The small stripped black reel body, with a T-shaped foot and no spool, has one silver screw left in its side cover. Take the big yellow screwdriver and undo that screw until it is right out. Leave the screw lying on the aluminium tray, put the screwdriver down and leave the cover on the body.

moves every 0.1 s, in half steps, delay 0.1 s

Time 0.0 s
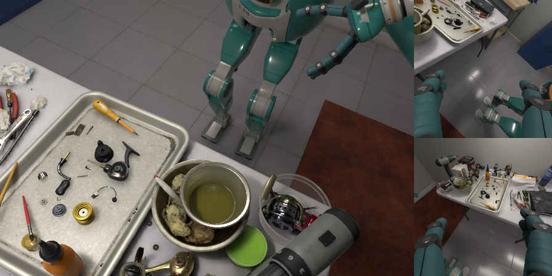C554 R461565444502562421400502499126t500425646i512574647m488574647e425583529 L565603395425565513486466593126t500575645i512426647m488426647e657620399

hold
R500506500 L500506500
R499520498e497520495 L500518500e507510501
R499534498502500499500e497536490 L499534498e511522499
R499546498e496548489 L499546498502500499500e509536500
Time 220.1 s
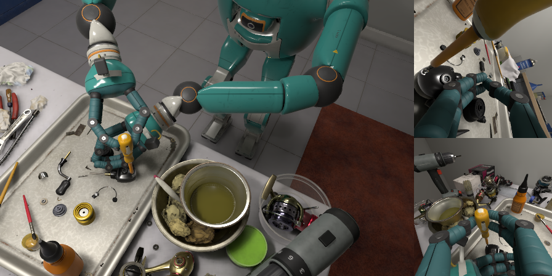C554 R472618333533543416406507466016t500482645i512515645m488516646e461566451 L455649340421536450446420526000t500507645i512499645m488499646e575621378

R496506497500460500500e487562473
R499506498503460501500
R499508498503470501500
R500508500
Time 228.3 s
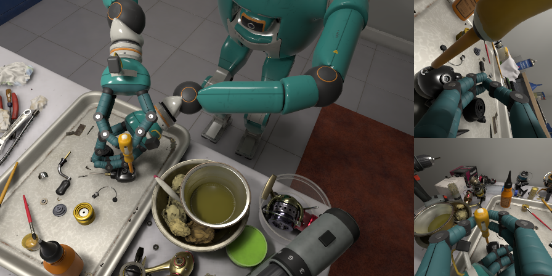C554 R472618333509545411400507493016t500482645i512515645m488516646e450573455 L455649340421536450446420526000t500507645i512499645m488498646e575621378

R499510498502480499500
R499508498502480499500
R496508497500480500500
R496508497500474500500
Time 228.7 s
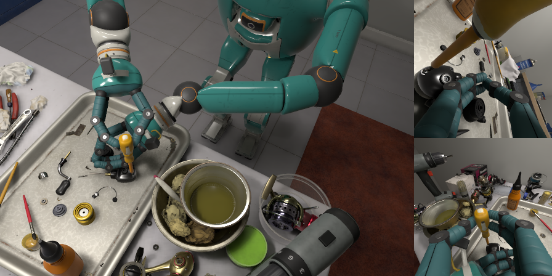C554 R473618333522545413403507479016t500482645i512515645m488516646e446580456 L455649340421536450446420526000t500507645i512499645m488498646e575621378

R497508499503466501500
R496508500502462499500
R499508498500460500500
R498508496500460500500
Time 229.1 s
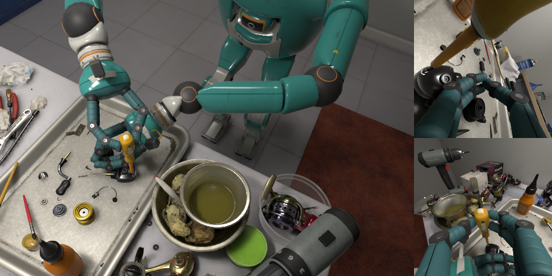C554 R472618333542545422411507456016t500482645i512515645m488516646e442596454 L455649340421536450446420526000t500507645i512499645m488498646e575621378

R500508496502460499500
R501508497501472497500
R502508499499488498500 Lt500497499
hold
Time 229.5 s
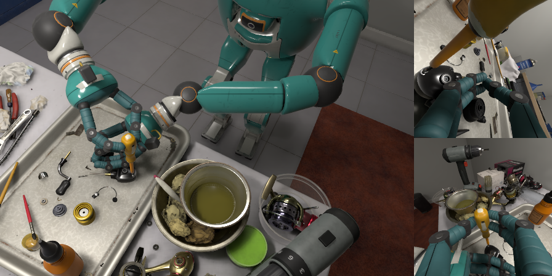C554 R473618333560545433423508437016t500482645i512515645m488516646e449603445 L455649340421536450446420526000t500507645i512499645m488498646e575621378

R500508500
hold
hold
R497502499
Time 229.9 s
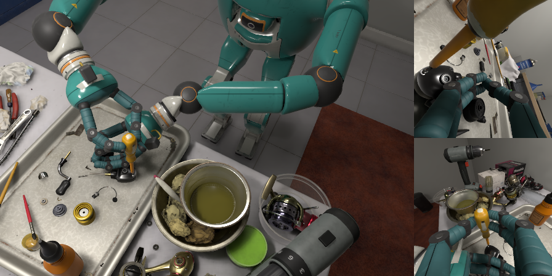C554 R473618333560544433423507436017t500482645i512515645m488516646e450604445 L455649340421536450446420526000t500507645i512499646m488498646e575621378

R497496499
R499494498503512501500
R500494500501528502500t500519491i500485494m500487495
R499498503500536500500t500516493i500487495m500489496
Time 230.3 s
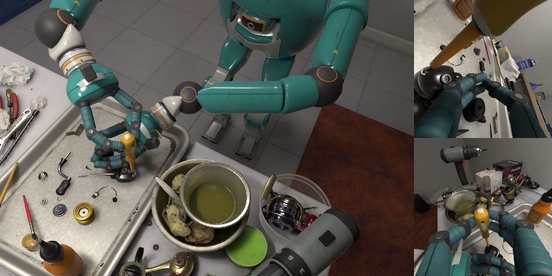C554 R473617333555546430419507441017t500482645i512515645m488516646e448603446 L455649340421536450446420526000t500507645i512499645m488498646e575620378

R499500503499538498500
R500500500500538500500 Lt500498499
R502500499500538500500
R503500501500532500500t500519492i500485494m500488496
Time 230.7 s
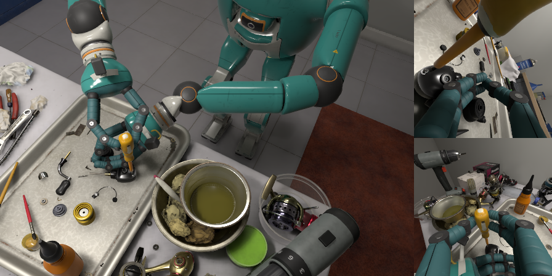C554 R472617333533545417406507467017t500482645i512515645m488516646e442595454 L455649340421536450446420526000t500507645i512499645m488498646e575621378

R501502502502528499500t500521490i500483493m500486495
R498502501502526499500t500517493i500486495m500489496
R500502500502524499500e529448498
R500502500502526499500i500487495
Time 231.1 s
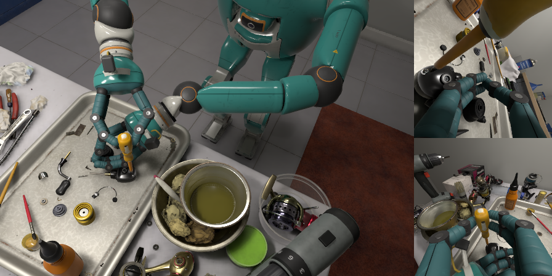C554 R472617333515545412401507487017t500482645i512515646m488516646e446579456 L455649340421536450446420526000t500507645i512499645m488498646e575621378

R500502500500528500500
R501498497499532498500i500486495
R501502497499536498500
R504502498500538500500
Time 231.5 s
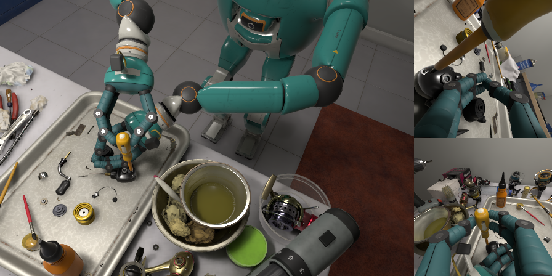C554 R472617333496545411401508509017t500482645i512515646m488516646e449575454 L455649340421536450446420526000t500507645i512499645m488498646e575621378

R502498499500538500500
R504498498500538500500i500485494m500488496
R504500498500538500500i500486494m500489496
R504502498500538500500
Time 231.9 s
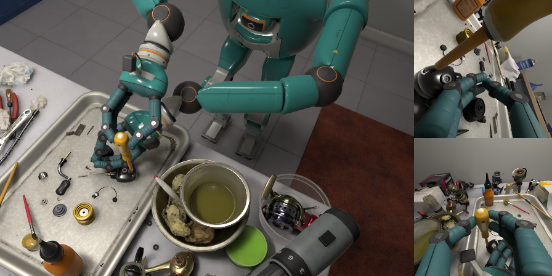C554 R472617333471545416407508536017t500482645i512515646m488516646e455576449 L455649340422536450446420526000t500507645i512499645m488498646e575621378

R504502498501538502500
R504502498501538502500
R504502498500538500500i500485494m500488496
R503502496500538500500i500486494m500489496
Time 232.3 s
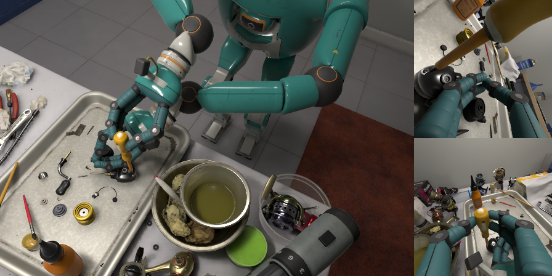C554 R472617333448545428421507561017t500482645i512515646m488516646e466576441 L455649340421536450446420526000t500507645i512499645m488498646e575621378

R503502496501538502500
R504500495501538502500
R504500495500536500500
R504502498498528501500
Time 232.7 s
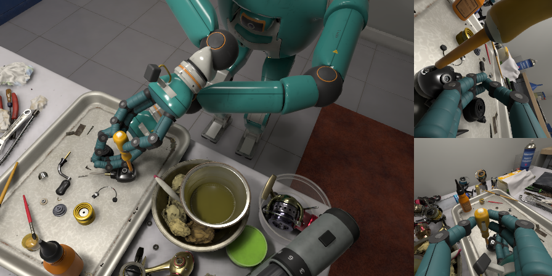C554 R473617333429545446442507581017t500482645i512515646m488516646e481580433 L455649340422536450446420526000t500507645i512499645m488498646e575621378

R502504499498518501500
R499504498500510500500
hold
hold
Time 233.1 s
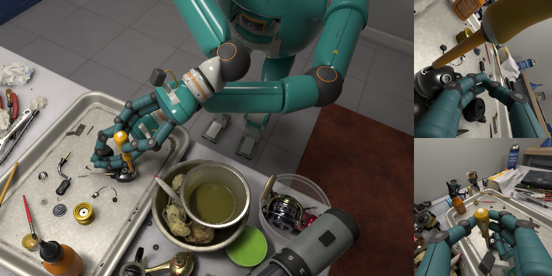C554 R473618333423545455453508588017t500482645i512515646m488516646e490585429 L455649340421536450446420526000t500507645i512499645m488498646e575621378

hold
R500502500498500501500
R503504501
R500506500
R499508498
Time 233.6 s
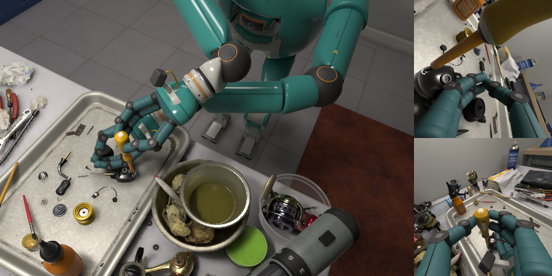C554 R473618334423545454453508588017t500482645i512515646m488516646e490585429 L455649340421536450446420526000t500507645i512499645m488498646e575621378

hold
R502508499i500485494m500488496
Rt500520491i500483493m500486495
Rt500522490i500482492m500484494
R499508498t500523489i500481491m500483493
